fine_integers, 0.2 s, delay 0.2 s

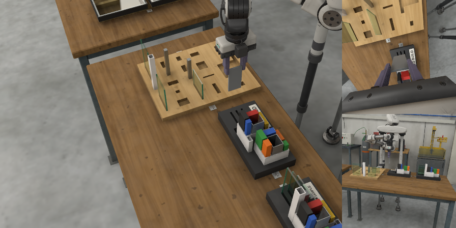R 644 13 199, 0 -1 -100, -99 13 0, 44. Base. Camera 1192 811 1071, -25 -62 -74, -89 45 -8
64428,1288,19852,20734,-23584,91,4393,0,0,0

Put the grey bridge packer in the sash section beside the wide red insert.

65215,9601,17813,20756,-23608,65,3395,-1,-3,1
